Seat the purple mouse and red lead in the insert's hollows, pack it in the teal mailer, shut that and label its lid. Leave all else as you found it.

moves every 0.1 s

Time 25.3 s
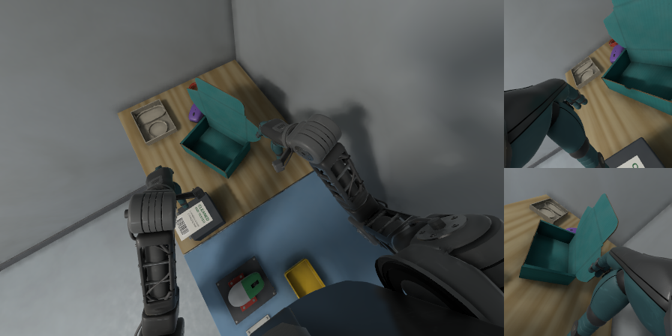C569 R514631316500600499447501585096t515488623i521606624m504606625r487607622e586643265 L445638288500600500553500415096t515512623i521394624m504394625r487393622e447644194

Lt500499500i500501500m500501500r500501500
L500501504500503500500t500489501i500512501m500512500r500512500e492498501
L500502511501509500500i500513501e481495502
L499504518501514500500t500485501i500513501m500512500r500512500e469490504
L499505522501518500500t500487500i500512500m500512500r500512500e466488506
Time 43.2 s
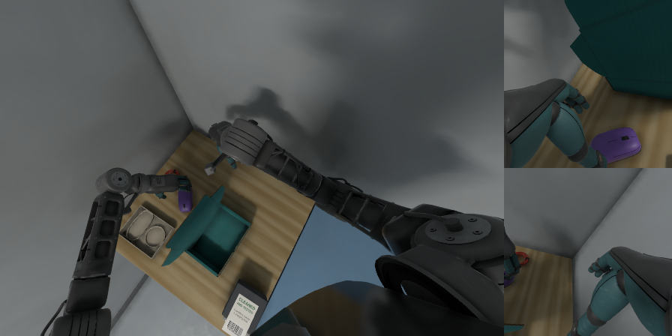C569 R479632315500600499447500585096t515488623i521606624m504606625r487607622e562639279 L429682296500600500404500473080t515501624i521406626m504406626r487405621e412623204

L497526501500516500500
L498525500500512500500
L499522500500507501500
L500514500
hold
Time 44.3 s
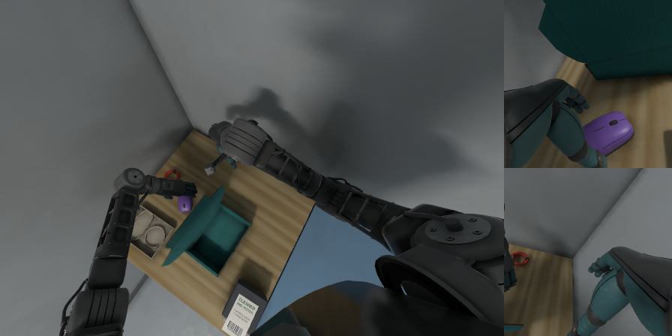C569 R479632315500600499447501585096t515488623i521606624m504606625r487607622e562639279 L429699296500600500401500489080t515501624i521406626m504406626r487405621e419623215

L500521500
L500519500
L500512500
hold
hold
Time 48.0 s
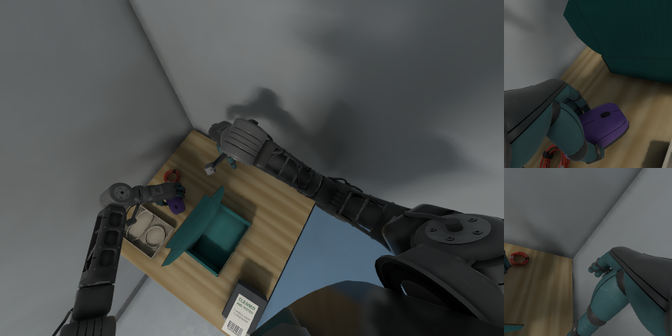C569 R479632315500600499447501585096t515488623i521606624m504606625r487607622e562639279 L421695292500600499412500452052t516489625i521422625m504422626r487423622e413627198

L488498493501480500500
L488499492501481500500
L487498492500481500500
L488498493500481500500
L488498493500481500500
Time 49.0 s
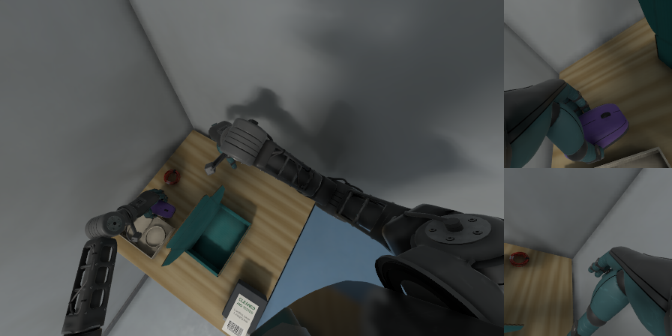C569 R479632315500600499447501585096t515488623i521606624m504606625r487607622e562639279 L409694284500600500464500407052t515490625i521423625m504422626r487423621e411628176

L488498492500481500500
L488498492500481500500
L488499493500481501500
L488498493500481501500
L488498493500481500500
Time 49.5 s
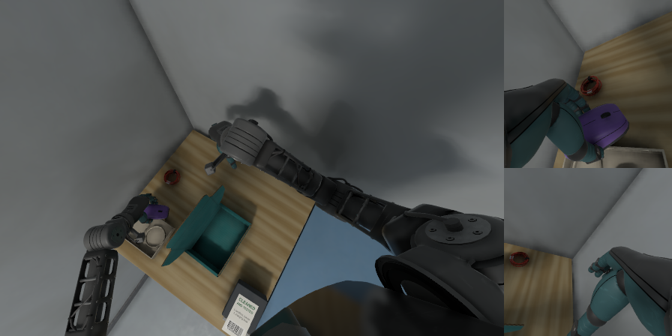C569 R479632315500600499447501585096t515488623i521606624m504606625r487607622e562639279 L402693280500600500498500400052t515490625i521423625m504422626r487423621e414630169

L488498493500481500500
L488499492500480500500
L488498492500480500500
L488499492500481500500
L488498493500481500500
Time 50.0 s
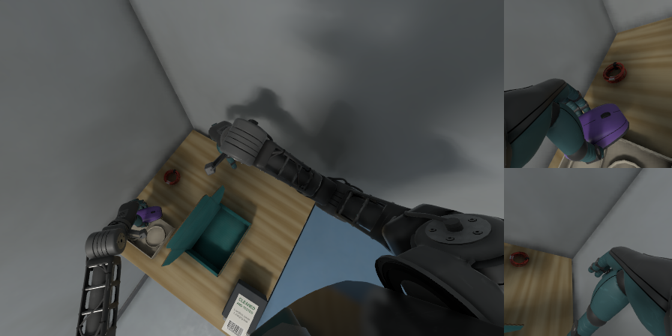C569 R479632315500600499447501585096t515488623i521606624m504606625r487607622e562639279 L396692276500600500533500406052t515490625i521423625m504422626r487423621e420634165

L488498493500481500500
L488498493500481501500
L488498493500481501500
L488499493500481500500
L488498493500481500500
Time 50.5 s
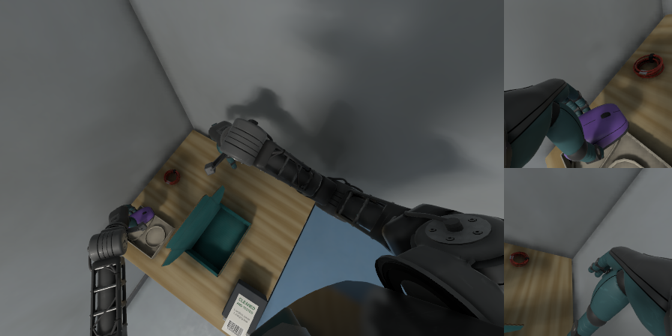C569 R479632315500600499447501585096t515488623i521606624m504606625r487607622e562639279 L389691273500600500563500422052t515490625i521423625m504422626r487423621e428638165

L488498493500481500500
L489498493500481500500
L489500493499483500500
L492505495499487501500
L495509497500492501500t501480498i499510499r501502500
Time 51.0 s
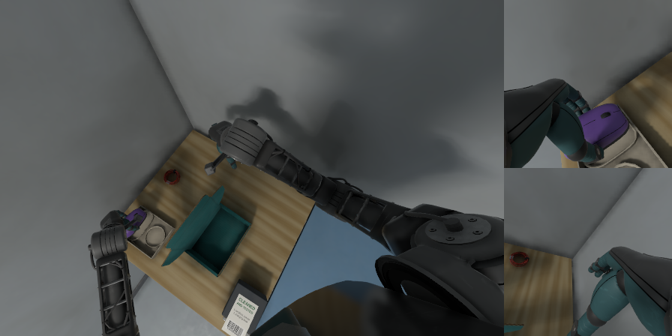C569 R479632315500600499447500585096t515488623i521606624m504606625r487607622e562639279 L384691269500600500584500445052t515490625i521423625m504422626r487423621e434641169

L498508499
hold
hold
hold
L500509500
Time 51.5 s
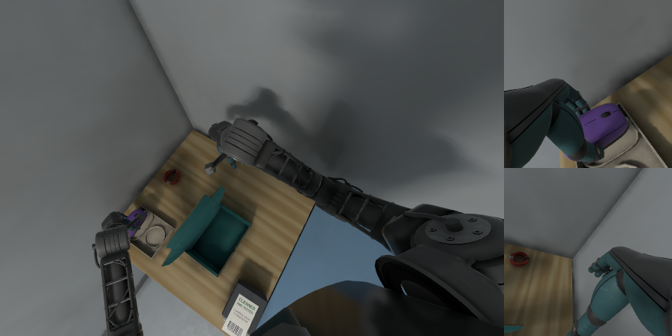C569 R479632315500600499447501585096t515488623i521606624m504606625r487607622e562639279 L383694269500600500585500448052t515489625i520422626m504422626r488423622e435642170

L500518500
L500521500
L500518500
L499515500
L500513500
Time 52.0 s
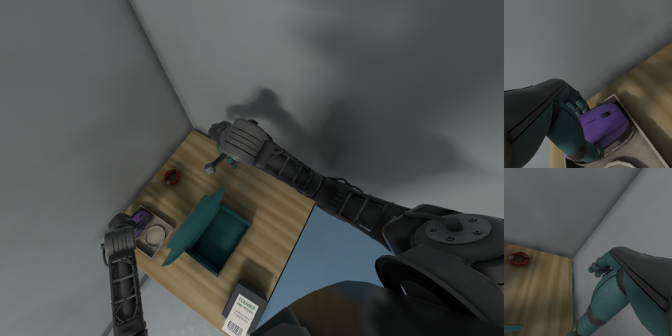C569 R479632315500600499447501585096t515488623i521606624m504606625r487607622e562639279 L383703269500600500585500448052t515489625i520422626m504422626r488423622e437642171

L500511500
L500509500
L500505500
hold
hold
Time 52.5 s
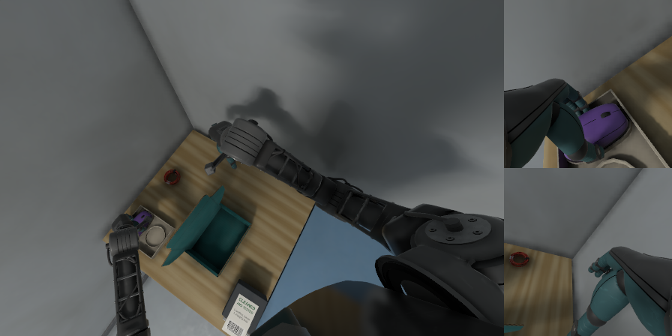C569 R479632315500600499447500585096t515488623i521606624m504606625r487607622e562639279 L383706269499600500585501448052t516489625i520422626m504422626r488423622e437643172

L501502499t500490499i500505499m500503499r500501500
Lt500501500i500501500m500501500r500501500
Lt500502500i500498500m500498500r500498500
Lt500503500i500497500m500496500r500496500
Li500497500
L501501499
Lt500499500
Lm500497501
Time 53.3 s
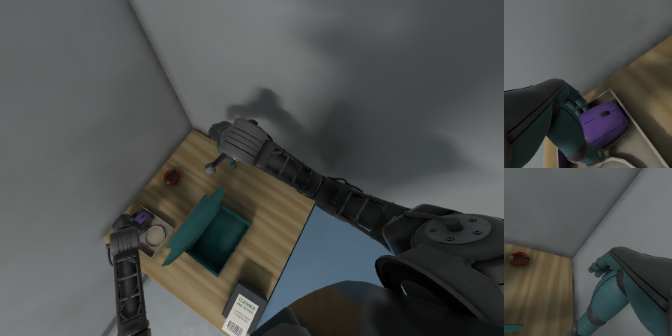C569 R479632315500600499447501585096t515488623i521606624m504606625r487607622e562639279 L384706269499600500585501448058t515492625i521418626m504420625r488419622e438643172

L500499499
L500489499m500497501
L500477500t500505500i500492500m500489500r500492500e493497495
L504471502500502499500t500516500i500484500m500480499r500481500
L511473505500504499500t500515500i500486500m500484499r500482500
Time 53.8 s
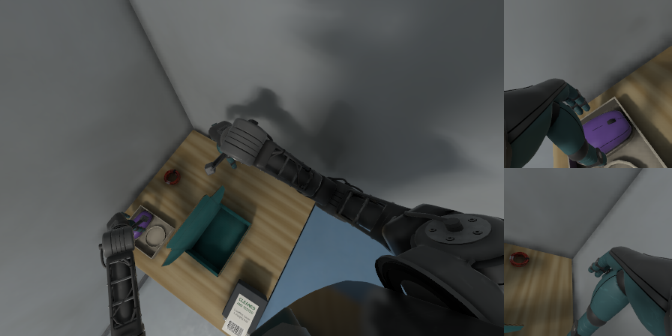C569 R479632315500600499447500585096t515488623i521606624m504606625r487607622e562639279 L385697269500600500584500446081t515502625i521407626m504404626r488406622e436642170

L525483510500510499500i500489499
L537492517500516499500
L538497526500519498500
L533497533501519498500
L526496538502519498500
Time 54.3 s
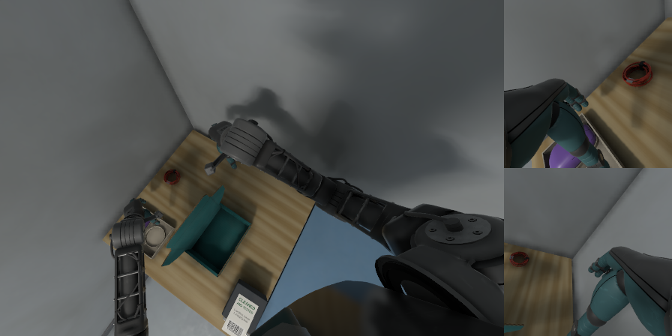C569 R479632315500600499447500585096t515488623i521606624m504606625r487607622e562639279 L401693281502600501565499424092t515507625i521400625m504399625r488399622e435642171

L522496538502519498500
L516496537502519498500
L513496535502519499500
L510497533501519499500
L509497531501520500500
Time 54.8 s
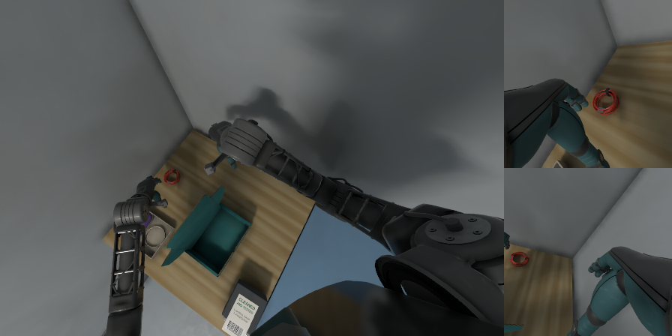C569 R479632315500600499447500585096t515488623i521606624m504606625r487607622e562639279 L409692300505600502536500407092t515507625i521400625m504399625r488399622e429639185

L507496529501520500500
L505497526500519500500
L503497524500519501500
L501497522500519501500
L499498520500519502500
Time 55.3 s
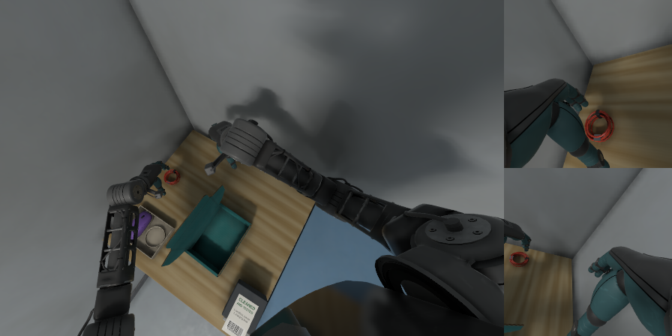C569 R479632315500600499447500585096t515488623i521606624m504606625r487607622e562639279 L411690312504600500501500400092t515507625i521400625m504399625r488399622e422633198

L499498519500519502500
L500498519500518502500
L499499517500517502500
L499506512500513502500
L499512506500507501500
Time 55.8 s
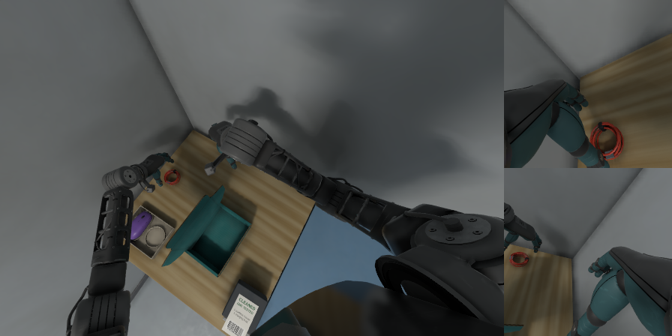C569 R479632315500600499447500585096t515488623i521606624m504606625r487607622e562639279 L411691321500600500473500404092t515507625i521400625m504399625r488399622e420626211

L500511502500503500500
hold
hold
hold
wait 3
L500500499
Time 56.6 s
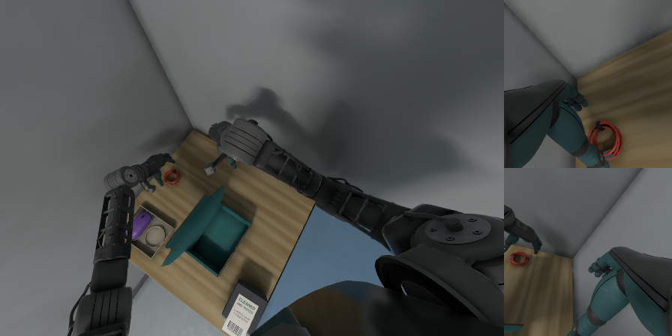C569 R479632315500600499447501585096t515488623i521606624m504606625r487607622e562639279 L411693321500600500471500404092t515507625i521400625m504399625r488399622e421626213

hold
hold
hold
L500511501
L500523501
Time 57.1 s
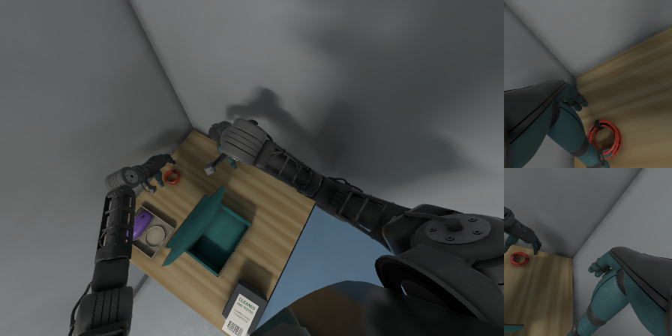C569 R479632315500600499447500585096t515488623i521606624m504606625r487607622e562639279 L411696321500600500471500404093t515507625i521400625m504399625r488399622e422626214

L501527501
L501523501
L500520501
L500519500
L500513500
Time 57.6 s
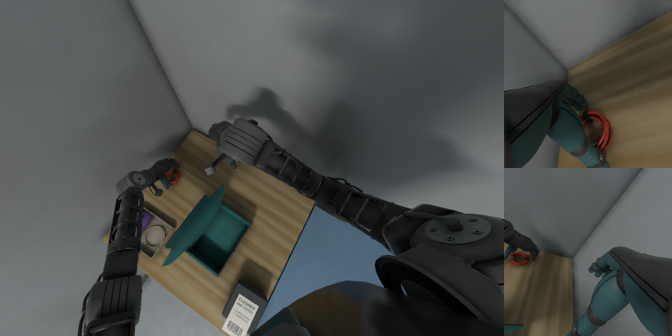C569 R479632315500600499447500585096t515488623i521606624m504606625r487607622e562639279 L411707321500600500471500404092t515507625i521400625m504399625r488399622e426625220

hold
hold
Lt500496500i500506500m500505500r500504500
hold
Lt500496500i500506500m500505500r500504500
Lt500497499i500506500m500505500r500504500
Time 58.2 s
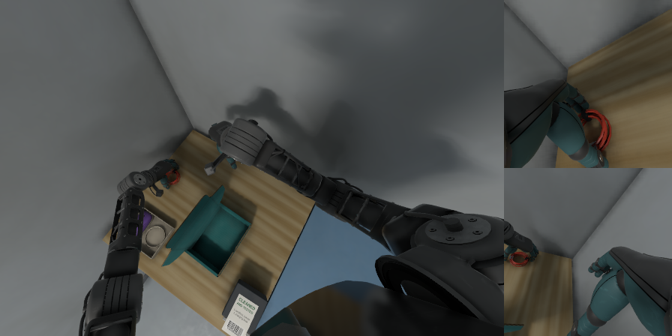C569 R479632315500600499447501585096t515488623i521606624m504606625r487607622e562639279 L411708321500600500471500404083t515503625i521406625m504404625r488403622e427625221

Lt500496500i500506500m500505500r500504500
Lt499496500i501506500m500505500r500505500
Lt499494500i501506500m500505500r500505500
Li500506500m500505500r500505500
Lt500496500i500506500m500505500r500505500
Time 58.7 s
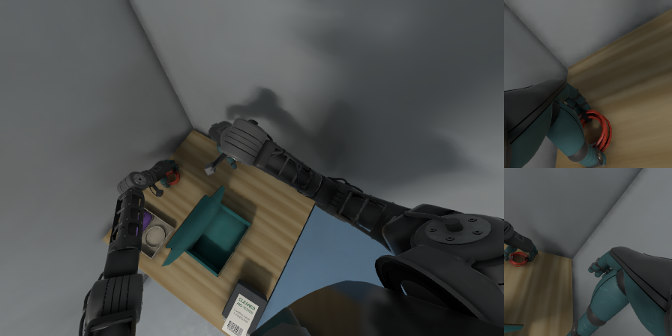C569 R479632315500600499447501585096t515488623i521606624m504606625r487607622e562639279 L411708321500600500471500404068t515496624i521415625m504412625r488410622e427625220

Lt500501500i500501500m500505500r500505500
Lm500505500r500505500
Lm500505500r500505500
Lt500496500i500502500m500499500r500506500
Lt501490500i500505500m500500499
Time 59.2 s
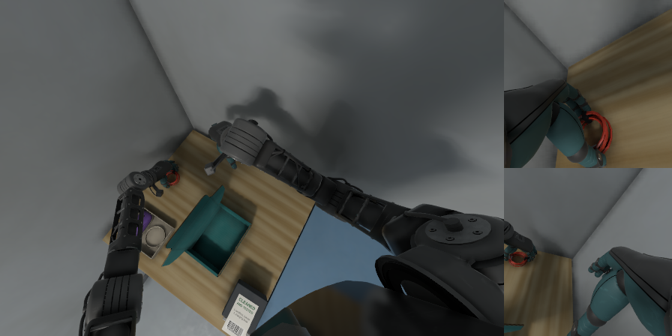C569 R479632315500600499447501585096t515488623i521606624m504606625r487607622e562639279 L411708321500600500471500404067t515498624i521416625m504416625r488418622e427625220

Lt501485500i500507500m500501499
Lt500488500m500504499
Lt500488500i499509500m500506500r500502500
hold
Lt500488500
Lt500487500
hold
L500498500
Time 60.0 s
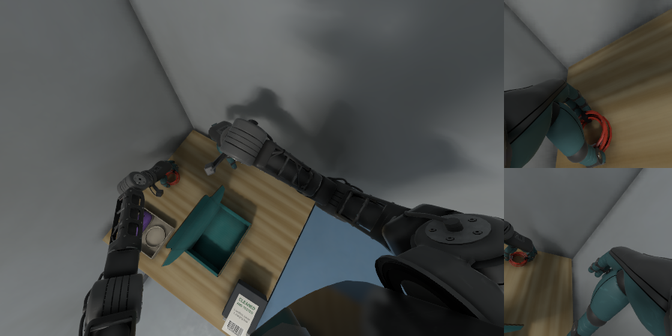C569 R479632315500600499447501585096t515488623i521606624m504606625r487607622e562639279 L411708321500600500471500404064t515495624i521417625m504416625r488421622e427625220

L500487500
L500476498500500501500
L498474488499501504500
R500500500 L497480476499502507500
L493487465499506507500
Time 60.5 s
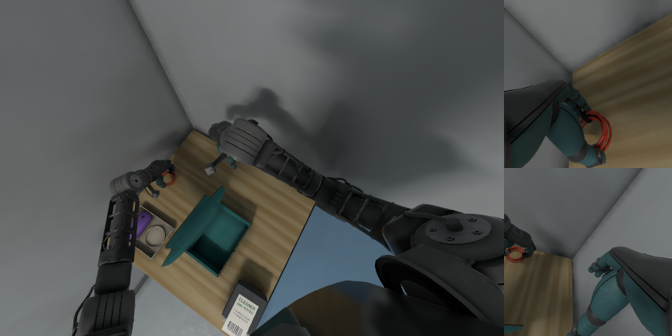C569 R479632315500600499447501585096t515488623i521606624m504606625r487607622e562639279 L410698317495600499470498405064t515495624i521417626m504416625r488421622e421628209

L490492458499511504500
L488491458500515500500
L489488460500517496500
L491486461499518494500
L492486460499518494500
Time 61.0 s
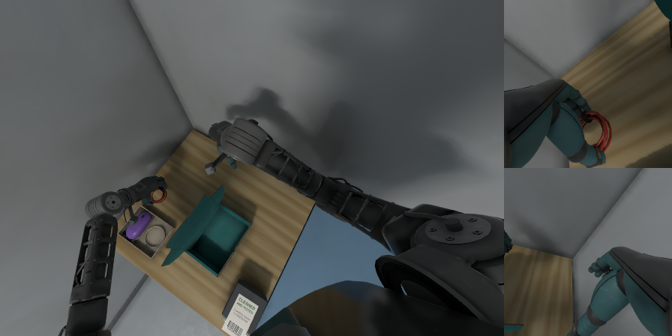C569 R479632315500600499447501585096t515488623i521606624m504606625r487607622e562639279 L405693296495600500447497415064t515495624i521417626m504416625r488421622e412628191

L493490457499519495500
L494493454499519496500
L496497453499518497500
L498501452499518499500
L499503452500517500500t499487500e491489469
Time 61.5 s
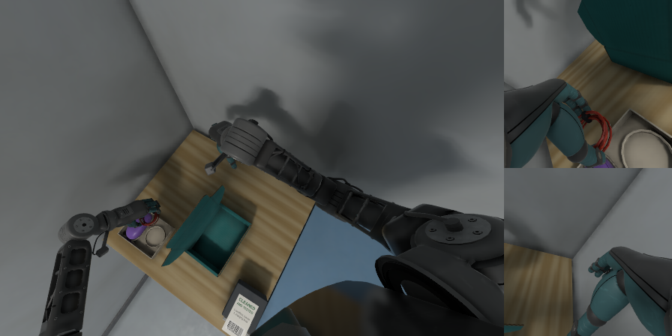C569 R479632315500600499447501585096t515488623i521606624m504606625r487607622e562639279 L403690272500600500422500437064t515495624i521417626m504416625r488421622e406624175

L499505454500516500500
L499509465499512500500
L500512479499507500500
L500509491500503499500
hold
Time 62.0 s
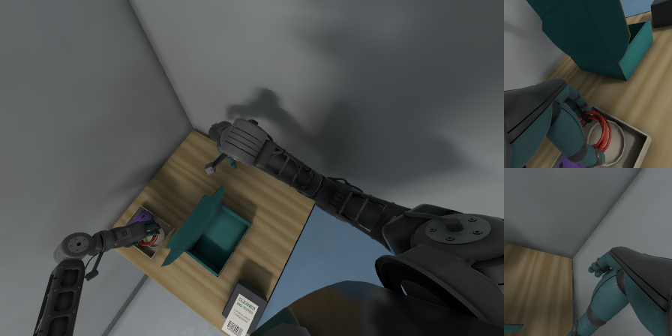C569 R479632315500600499447501585096t515488623i521606624m504606625r487607622e562639279 L402694256500600500412500452064t514496624i521417626m504416625r488421622e404621166

hold
hold
hold
hold
L501509501
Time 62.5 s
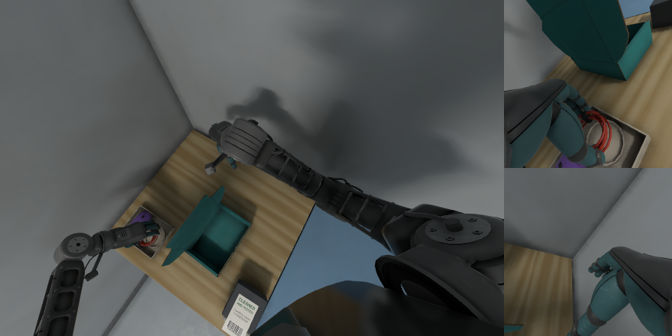C569 R479632315500600499447501585096t515488623i521606624m504606625r487607622e562639279 L402694256500600500412500452064t514496624i521417626m504416625r488421622e404621166

L502518501500501501500
L502521501
L501518501
L499516500500500500500
L500514500
